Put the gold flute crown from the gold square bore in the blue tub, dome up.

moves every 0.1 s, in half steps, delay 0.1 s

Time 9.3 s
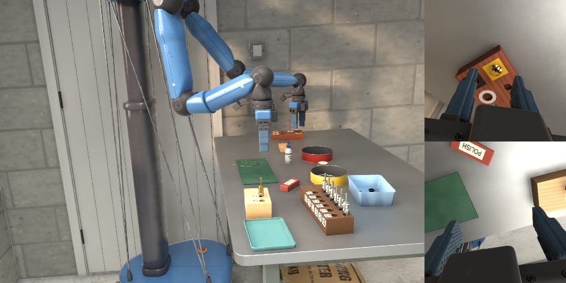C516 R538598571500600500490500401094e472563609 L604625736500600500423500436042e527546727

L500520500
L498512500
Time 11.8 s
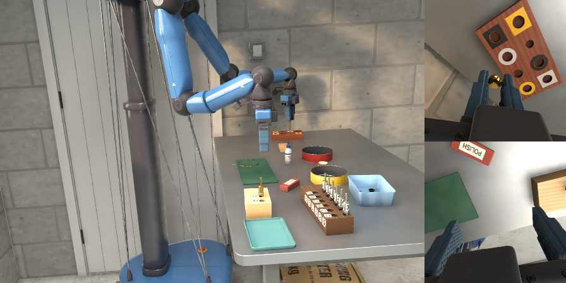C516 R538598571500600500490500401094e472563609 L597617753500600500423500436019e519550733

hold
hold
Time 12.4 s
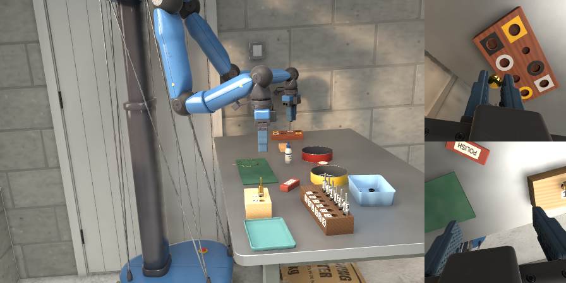C516 R537598568500600500487500401094e472563607 L599617749501600499422500437019e521550731

B517468456
B520461447
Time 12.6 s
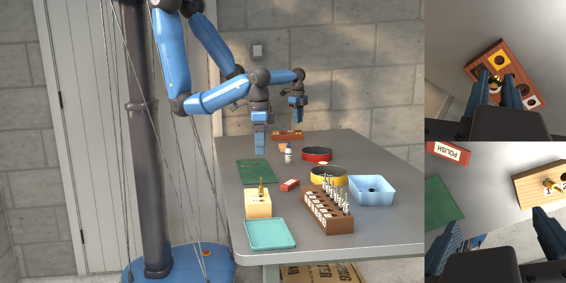C516 R533597557500600499482499402094e471563601 L606617734500600499419500442019e526550722

B523455440
L497498497502500500500 B526451433
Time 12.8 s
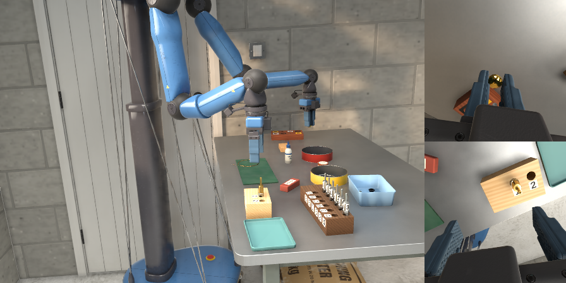C516 R528598540500600500473500404094e469563591 L615617710500600499414500449019e533550707

L498498499 B527447428
B527445425
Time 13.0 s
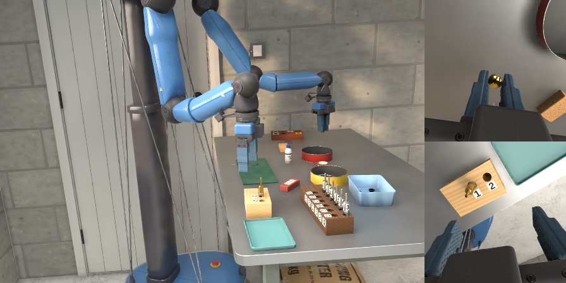C516 R518598520500600500463500407094e466563578 L623617680500600500409500459019e541550687

B528444423
B528444423
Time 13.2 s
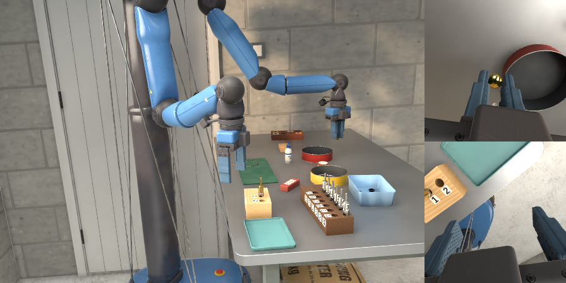C516 R505598500500600500453500412094e460563564 L628617647500600500405500469019e548550663

B528445425
B526448430
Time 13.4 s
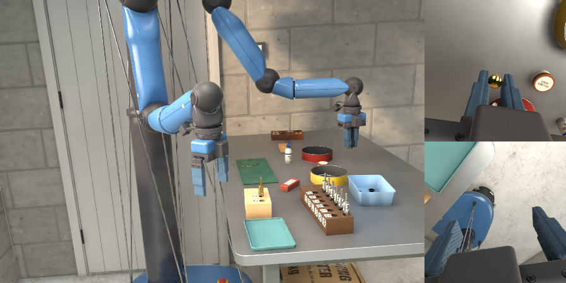C516 R490598482500600500443500418094e452563550 L629617612500600500402500481019e551550639

B524453435
B522458442
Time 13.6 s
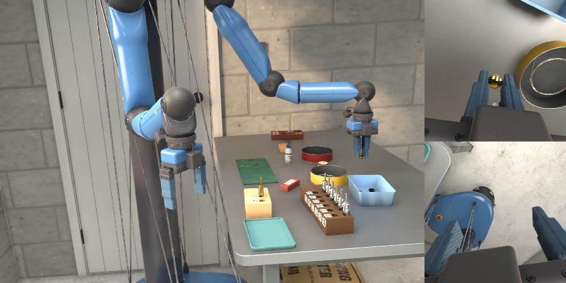C516 R474599466500600500434500425094e444563539 L627617582500600500400500491019e552550615

B519465451
B515472461
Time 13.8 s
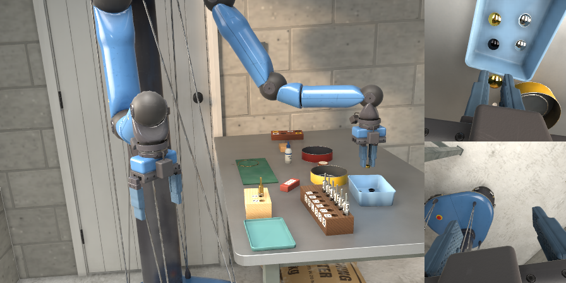C516 R460598456500600500428500430094e436563530 L622617557500600500400500500019e551550596

B511480471
B507488482
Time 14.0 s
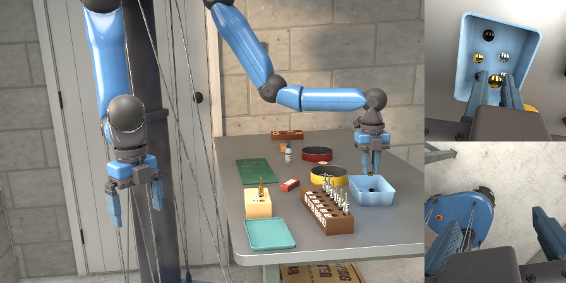C516 R451599449500600500424501435094e430563524 L618617542501600500400500506019e549550583

B503495493
hold
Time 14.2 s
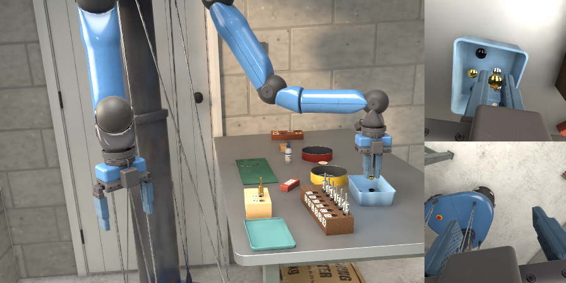C516 R447599447500600500423501436094e427563521 L616617536501600500400501508019e547550577

hold
hold
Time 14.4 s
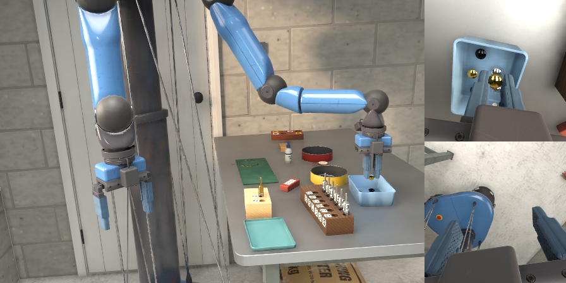C516 R447598448500600500423500436094e427563521 L617617537500600500400500508019e547550577

hold
hold
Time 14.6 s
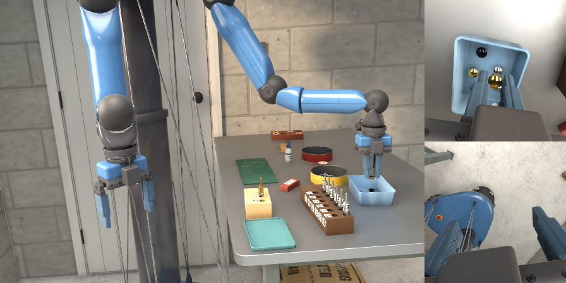C516 R448598448500600500423500436094e427563521 L617617538500600500400500508019e547550577

hold
hold
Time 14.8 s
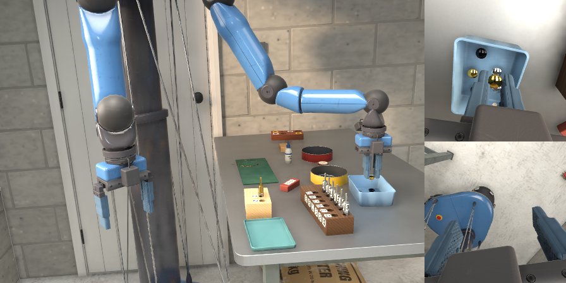C516 R448598448500600500423500436094e427563521 L617617537500600500400500508019e547550577

hold
L498504500
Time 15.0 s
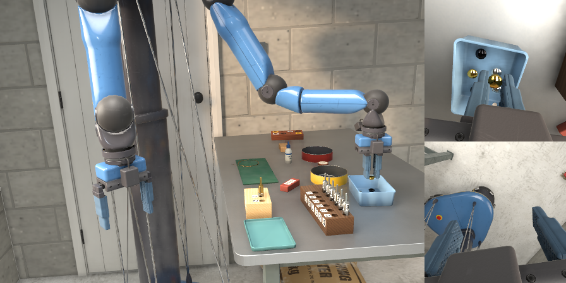C516 R447598448500600500423500436094e427563521 L617617537500600500400500508019e547550577

L489522490500502500500
L483542480500504500500
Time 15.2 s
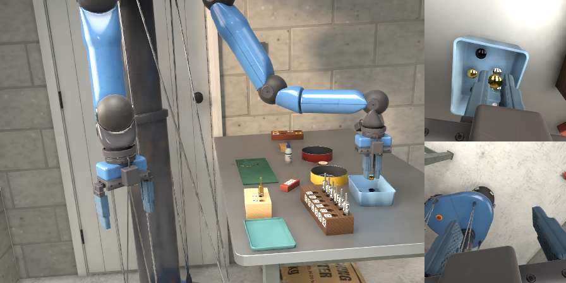C516 R448598448500600500423500436094e427563521 L616618537500600500400500508019e547550577

L488556484
L495564495
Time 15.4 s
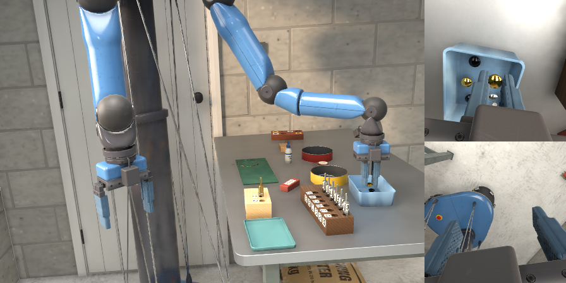C516 R448598448500600500423500436094e427563521 L614624535500600500400500509019e547550576

L498556500
L502540501
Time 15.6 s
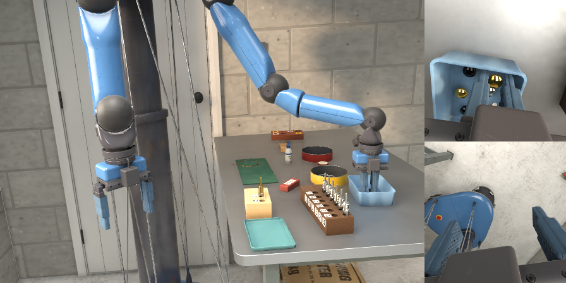C516 R447598448500600500423500436094e427563521 L614631534500600500400500509019e548549575

L502524501
L500514500
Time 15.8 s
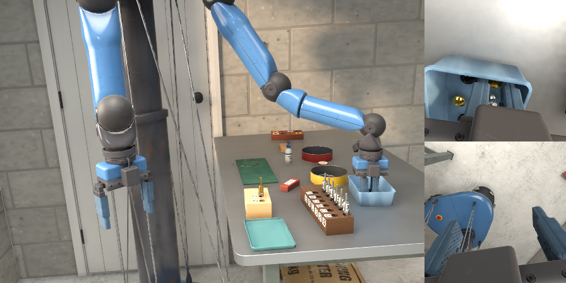C516 R448598448500600500423500436094e427563521 L614635535500600500400500509019e550548574

L500506498
hold
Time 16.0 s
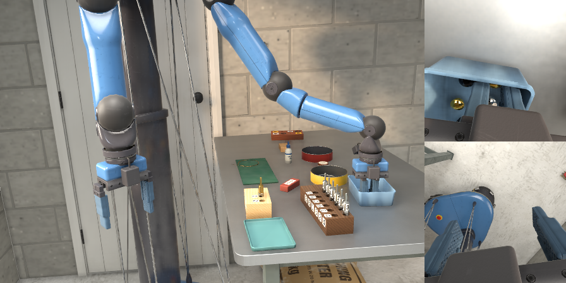C516 R448598448500600500423500436094e427563521 L614636534500600500400500509019e550548573

L498500500
hold
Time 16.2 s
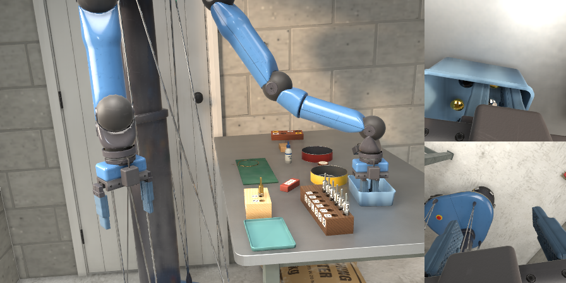C516 R448598448500600500423500436094e427563521 L614636534500600500400500509019e551547573

L500500502500500500510
L500500502500500500505
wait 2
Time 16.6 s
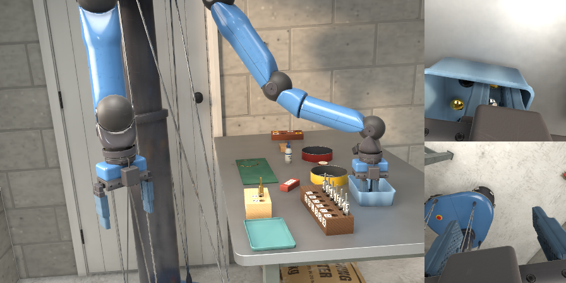C516 R448598448500600500423500436094e427563521 L614636534500600500400500509019e550548573

hold
hold
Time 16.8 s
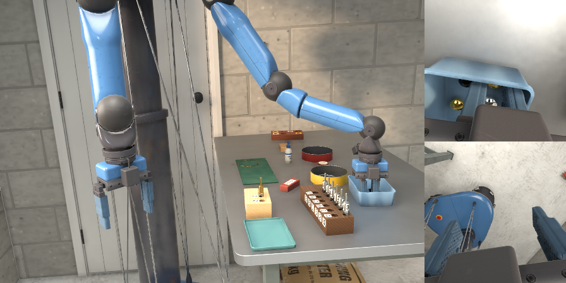C516 R448598448500600500423500436094e427563521 L614636535500600500400500509029e550548573

L500496500
L500482500
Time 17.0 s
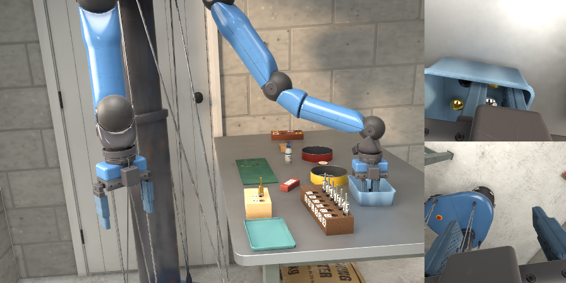C516 R448598448500600500423500436094e427563521 L614636535500600500400500509024e550548573

L500464500
L500442500
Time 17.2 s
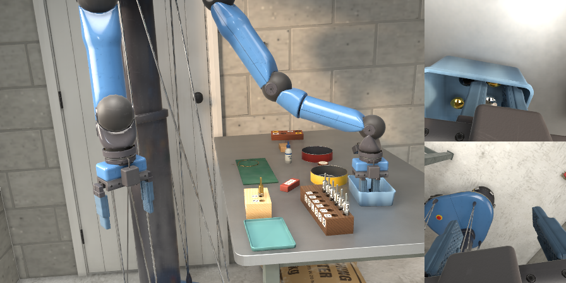C516 R448598448500600500423500436094e427563521 L614634535500600500400500509024e550548574

L498426500500500500536
L498420500
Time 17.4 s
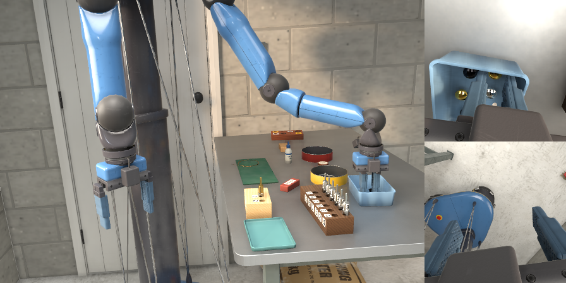C516 R448598448500600500423500436094e427563521 L614628534501600500400501509024e548550575

L498424500
L502440500
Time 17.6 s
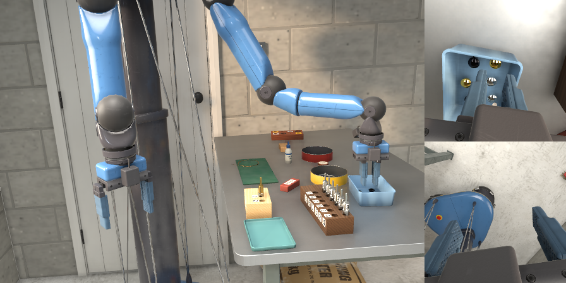C516 R448598448500600500423500436094e427563521 L614620535501600499400501509024e546551576

L502458500
L500478500
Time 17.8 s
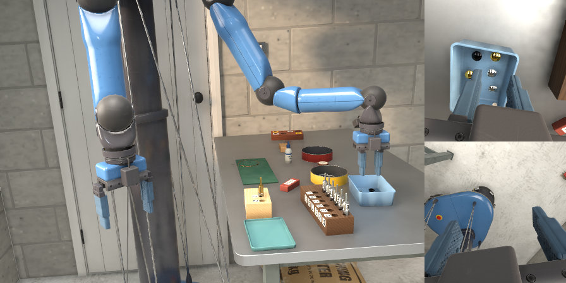C516 R448598448500600500423500436094e427563521 L614612535501600499400501509042e545551577

hold
hold
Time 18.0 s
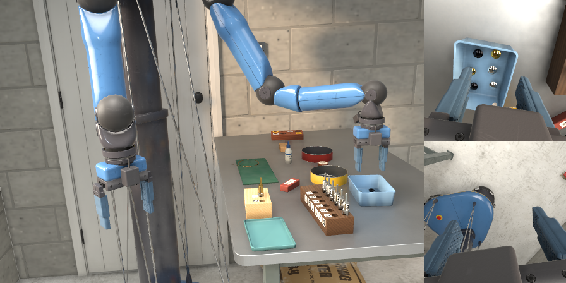C516 R448598448500600500423500436094e427563521 L614610534501600500400501509060e545551576

hold
hold
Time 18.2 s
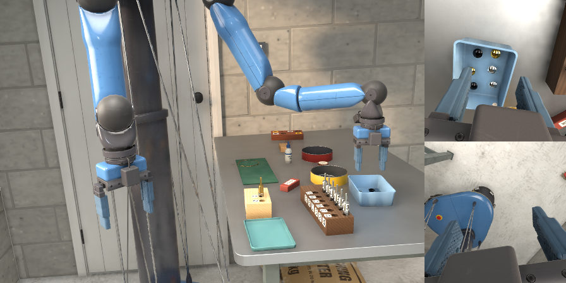C516 R448598448500600500423500436094e427563521 L614610534501600500400501509060e545551576

hold
hold
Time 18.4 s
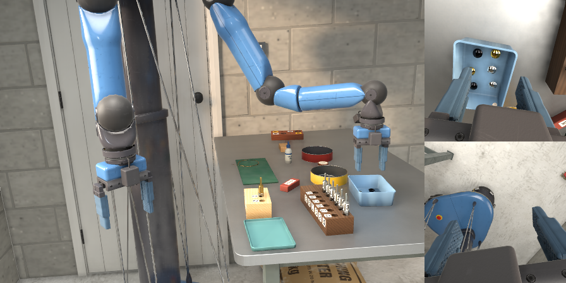C516 R448598448500600500423500436094e427563521 L614610534501600500400501509060e545551576

hold
hold
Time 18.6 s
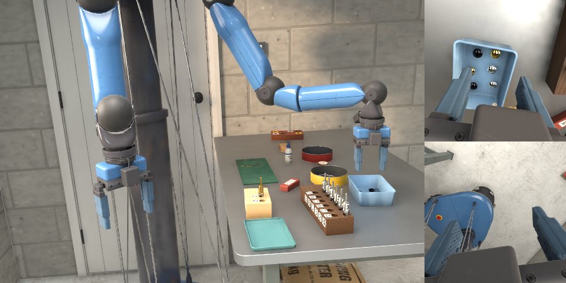C516 R448598448500600500423500436094e427563521 L614610534501600500400501509060e545551576

hold
hold
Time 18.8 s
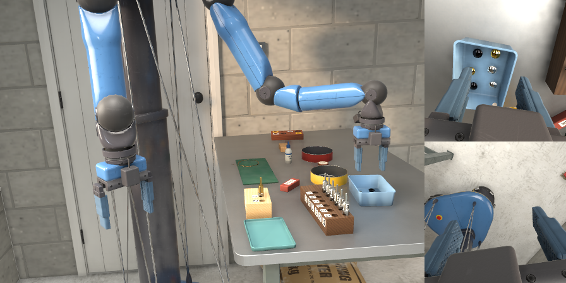C516 R448598448500600500423500436094e427563521 L614610534501600500400501509060e545551576

done
